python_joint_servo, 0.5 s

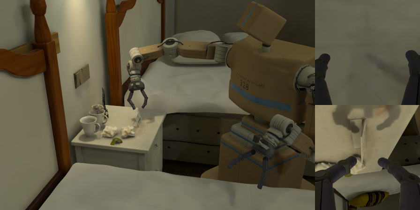R joints 108 60 -121 42 -69 53 -57, 454 -524 97, 20 50 -84, -73 65 21, 36, tips 0 -27 146, 0 26 147. L joints 8 5 -4 140 7 -88 90, 455 281 122, 74 0 -67, 0 -100 0, 126, tips 0 75 146, 0 -74 147. Torso joints 180. Camera 1265 954 855, -49 -77 -41, -84 54 -1
right.servo_j([1.890, 1.040, -2.110, 0.734, -1.197, 0.925, -1.000])
right.gripper.move(0.036)
right.move_thumb(0.000, -0.027, 0.146)
right.move_index(0.000, 0.026, 0.147)
left.servo_j([0.143, 0.090, -0.073, 2.446, 0.114, -1.534, 1.573])
left.gripper.move(0.126)
left.move_thumb(0.000, 0.075, 0.146)
left.move_index(0.000, -0.074, 0.147)
torso.move(0.180)

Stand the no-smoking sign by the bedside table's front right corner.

right.servo_j([1.689, 0.994, -1.970, 0.700, -1.062, 0.869, -0.927])
right.move_thumb(0.000, -0.026, 0.146)
left.servo_j([0.141, 0.090, -0.073, 2.446, 0.114, -1.533, 1.573])
